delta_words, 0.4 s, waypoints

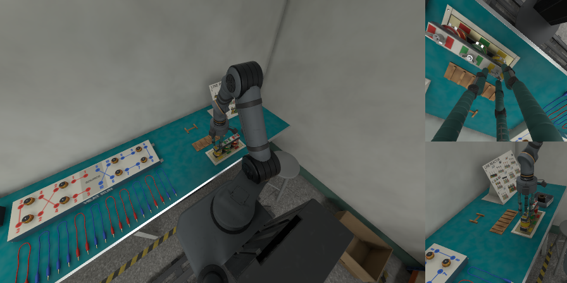R 36 711 529, 0 100 1, 37 1 -93, 38. Camera 829, 0 79 61, 100 0 0

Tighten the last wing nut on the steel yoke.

R near 1 tipaway 0 close 38
